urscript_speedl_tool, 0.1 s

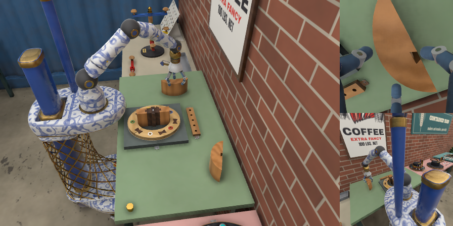R 21 962 1381, 0 100 0, 80 0 60, 79, tips 0 -47 147, 41 24 146, -41 24 147. Base. Camera 1068, -1 67 74, 100 2 0

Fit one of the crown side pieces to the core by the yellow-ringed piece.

speedl(in_tool([0.000, 0.000, 0.000, 0.00, 0.00, 0.00]), a=5)
rq_move(148)
set_thumb([0.000, 0.043, 0.000])
set_index([-0.031, -0.020, 0.000])
set_middle([0.031, -0.020, 0.000])
set_base([0.000, 0.000, 0.00])
